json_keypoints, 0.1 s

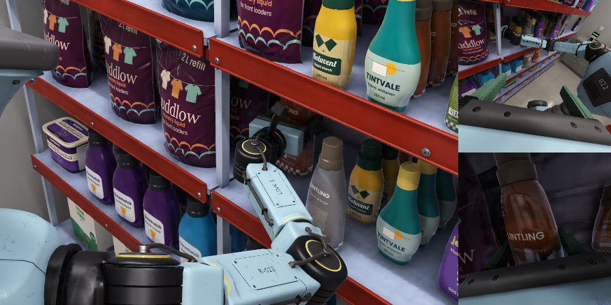R 687 -465 130, 88 -48 2, -48 -88 1, 87. L 445 88 289, -19 -87 -46, -98 16 11, 110. Camera -460 -353 751, 85 3 -53, 3 -100 0
{"right": {"points": [581.8, -407.2, 127.2, 712.6, -418.4, 129.2, 661.1, -511.8, 130.5]}, "left": {"points": [468.5, 191.8, 344.5, 381.6, 98.2, 296.7, 509.1, 77.6, 281.9]}}

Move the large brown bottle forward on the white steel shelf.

{"right": {"points": [579.4, -406.8, 136.2, 708.2, -421.8, 138.3, 660.4, -508.0, 139.5]}, "left": {"points": [468.5, 191.6, 344.6, 381.6, 97.9, 296.7, 509.1, 77.3, 281.9]}}
